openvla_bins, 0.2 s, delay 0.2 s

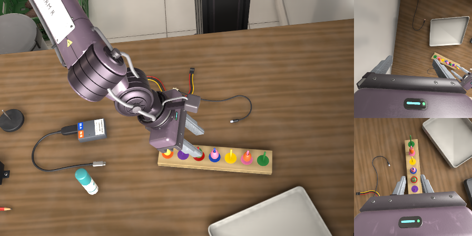R 40 48 867, 57 45 69, -12 87 -47, 40. L 356 -2 633, 8 48 88, -97 24 -4, 110. Camera 873, -8 -48 -87

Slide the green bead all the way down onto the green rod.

128 131 132 129 127 129 83 128 128 128 128 128 128 255
